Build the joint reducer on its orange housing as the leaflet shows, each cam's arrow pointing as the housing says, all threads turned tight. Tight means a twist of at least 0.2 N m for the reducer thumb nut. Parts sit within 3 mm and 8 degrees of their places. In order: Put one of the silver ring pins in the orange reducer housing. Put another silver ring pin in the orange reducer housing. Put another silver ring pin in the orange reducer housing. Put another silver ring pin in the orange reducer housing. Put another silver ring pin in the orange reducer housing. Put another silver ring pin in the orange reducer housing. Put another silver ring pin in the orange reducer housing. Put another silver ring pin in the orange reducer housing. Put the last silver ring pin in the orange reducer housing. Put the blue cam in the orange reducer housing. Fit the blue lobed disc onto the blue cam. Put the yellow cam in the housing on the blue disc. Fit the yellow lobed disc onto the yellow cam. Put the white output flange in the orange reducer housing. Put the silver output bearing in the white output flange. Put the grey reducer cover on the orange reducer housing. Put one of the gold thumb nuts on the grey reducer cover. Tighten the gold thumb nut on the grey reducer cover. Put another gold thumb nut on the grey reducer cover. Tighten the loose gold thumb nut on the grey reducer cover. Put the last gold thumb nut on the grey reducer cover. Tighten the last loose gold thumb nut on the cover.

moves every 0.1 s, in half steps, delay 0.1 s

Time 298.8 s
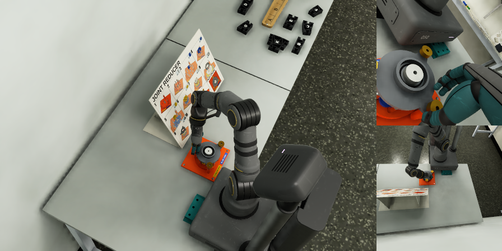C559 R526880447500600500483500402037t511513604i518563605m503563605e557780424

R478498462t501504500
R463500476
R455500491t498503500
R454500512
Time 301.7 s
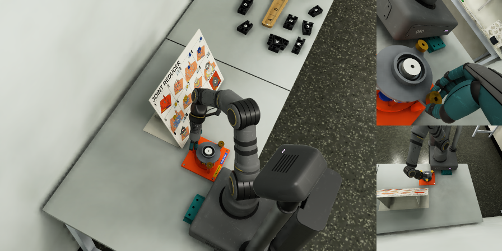C559 R524880450500600500471500404017t511525604i519555605m504554605e557781425

R498500501500552500500t506524491i498483494m500492497
R496500502500552500500
R496500502500552500500t508527489i498482493m501491497
R496500502500550500500t509529487i498481492m500490496
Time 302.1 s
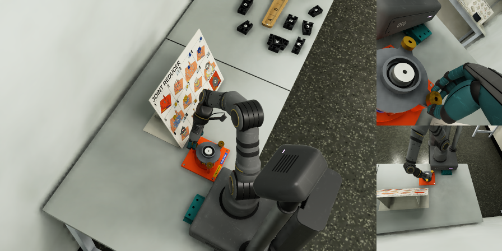C559 R524880450500600500446500416016t509525604i519554605m503554605e559779423

R497500504500552500500
R497500504500552500500t510527488i497482493
R497500504500552500500t511526489m501491497
R497500504500552500500t511525489i496483493m501492497
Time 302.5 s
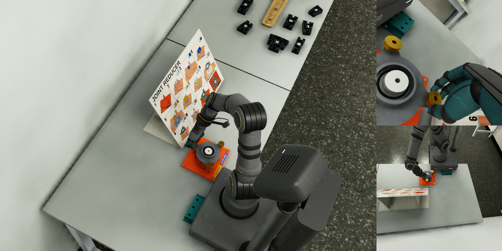C559 R524880450500600500425500434015t508526603i520553605m503554605e561777419

R497500504500550500500t511525490
R499500503500536500500t512524490i498484494
R499500503500522500500m500493497
Rt513524490
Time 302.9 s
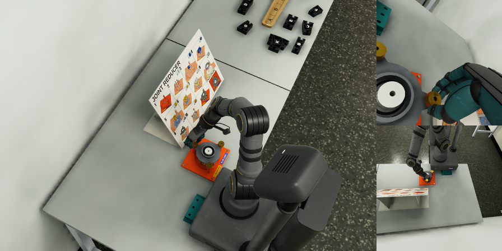C559 R524880450500600499412499453016t508525604i518554605m504554605e562775415

hold
Rt513523491m500494498
hold
R498500501500510500500
R498500501500526500500
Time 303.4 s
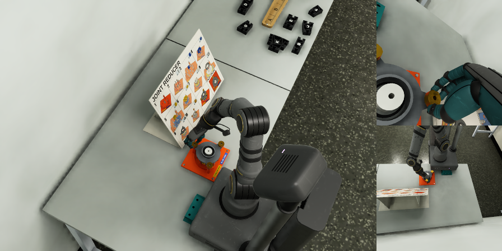C559 R524880450500600499409499459015t509525604i520554605m503553604e562775415

R500500500500544500500
R500500500502554499500t514522491m500496499
R500500500500548500500m500497499
R500500500500532500500t515521492i496484494
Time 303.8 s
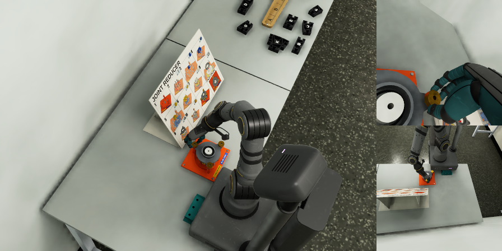C559 R524880451500600500402500479015t509525603i520555605m503552604e563774412

Rm501498499
R500500500500508500500t515520492i497484494
R499500498
hold
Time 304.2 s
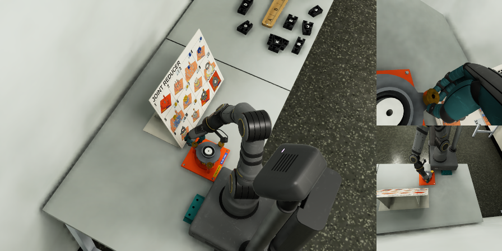C559 R524880451499600500401499489014t511526604i517556605m504551604e563773409

R499500494500502500500t513523490i499480493m500498500
R499500494500512500500t513524490
R501500493500522500500i498480492m500499500
R501500493500532500500t513522490
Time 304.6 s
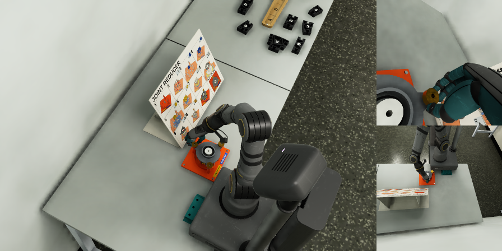C559 R524880452499600500400499491013t511526603i518555605m504550604e563773409

R501500493500534500500t513520491i499483494m500501500
R498500492499526498500t512519492i501485495
Rt513518493i501486495
R498500492i500484494m500498498
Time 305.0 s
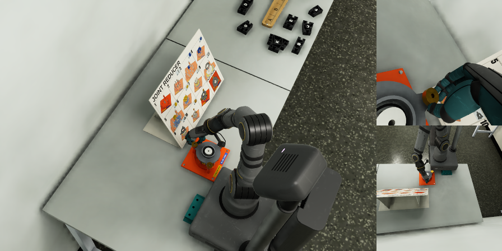C559 R524880452500600501400500508013t510527603i516556605m504551604e563772406

hold
Rt514519492i500482494m500497499
Rt514522490i501481493
Rt508511497i500490498m500499500
Rt500499500i499500500m500501500
Ri499501500m500502500
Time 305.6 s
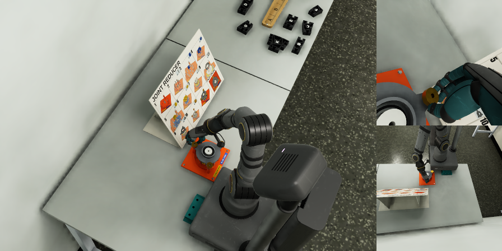C559 R524880452500600500400500510013t509527603i517556605m504549603e563771405

Rt501498500i499501500m500502500
Rt502498500i500502500m500502500
Rt502498500i500503500m500503500
Rt503492501i500507500m500509501
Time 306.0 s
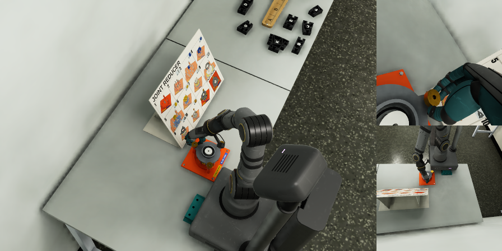C559 R524880451500600500401500510019t508523603i516558606m504553604e563771405

Rt504491501i501505500m500511501
Rt503494501i501502500m500508501
Ri501499500m500503501
R498492501t501500500
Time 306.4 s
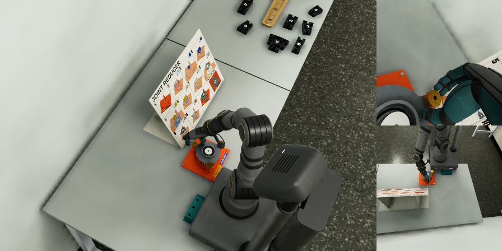C559 R524880450500600500400500510035t512516604i517563606m503563605e563771405

R498480501
R500466500
R500452500
R501440502
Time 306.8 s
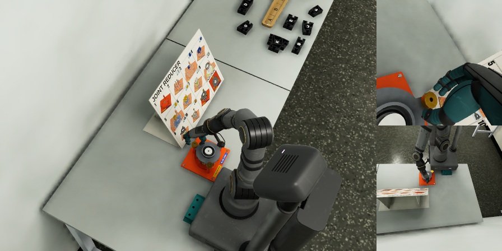C559 R524877450500600500400500510034t513516604i517562606m503563605e563771403

R499430503
R499432503
R500442500
R500458500
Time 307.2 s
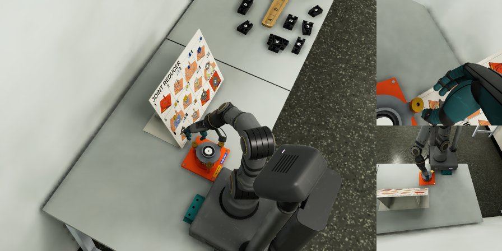C559 R524867451500600500400500510034t513516604i517562606m503563605e563769394

hold
hold
hold
hold
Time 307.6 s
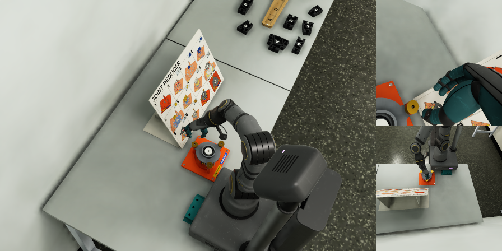C559 R524863450500600500400500510034t513516604i517562606m503563605e563769389

hold
R498500501
R496500502
R495500503
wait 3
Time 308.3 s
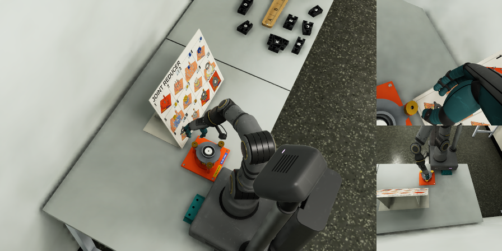C559 R524863451500600500400500510034t513516604i517562606m503563605e563769390

hold
B497500500
B486500500
B471500500
B456500500
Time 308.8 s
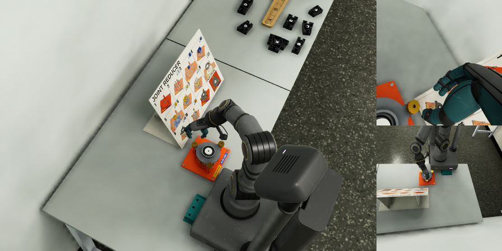C559 R526863449500600500400500510034t513516604i517562606m503563605e564769389

B446500500
B439499500
B438499500
B441499500
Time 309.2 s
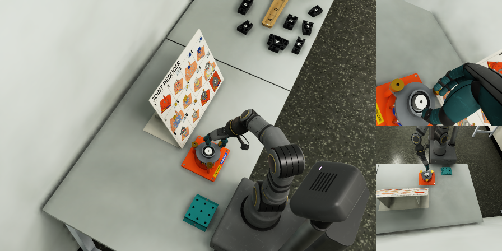C559 R546863439500600500400500510034t513516604i517562606m503563605e582769379

B450500500
R496500502 B461500500
B476500500
hold
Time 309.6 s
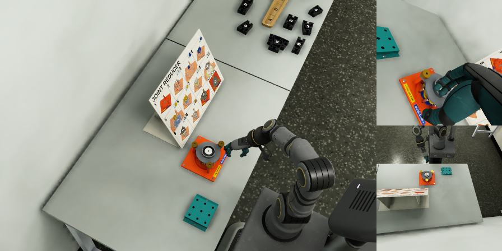C559 R563862430500600500400500510034t513516604i517562606m503563605e601769370

hold
hold
hold
hold
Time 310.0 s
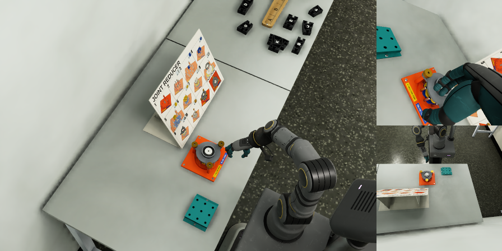C559 R564863429500600500400500510034t513516604i517562606m503563605e603769369

hold
hold
hold
hold
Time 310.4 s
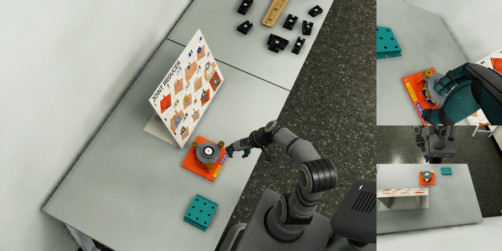C559 R564863429500600500400500510034t513516604i517562606m503563605e603769368

hold
hold
hold
hold
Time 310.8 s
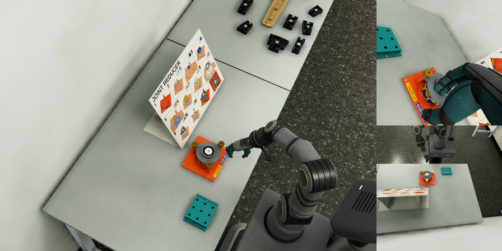C559 R564863429500600500400500510034t513516604i517562606m503563605e603769368

done
